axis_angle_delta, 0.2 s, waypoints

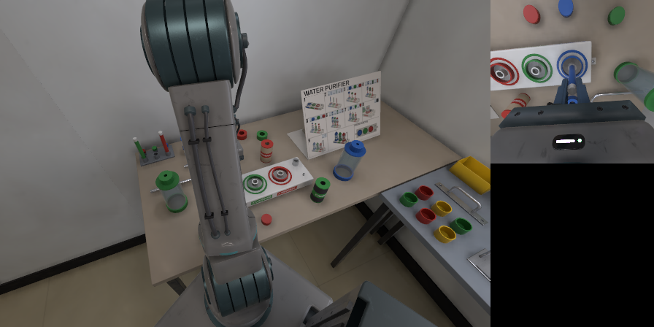R 316 -251 1003, 0 0 -100, 50 86 0, 14. Base. Head -52 49. Camera -32 91 1610, 40 -52 -75, -79 -61 0

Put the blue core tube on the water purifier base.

position: 0.0 0.0 -1.6; rotation: 0.53 0.79 0.32 0.2; gripper: 0.0
base: 0.0 0.0 0.0
head: 0.1 0.0
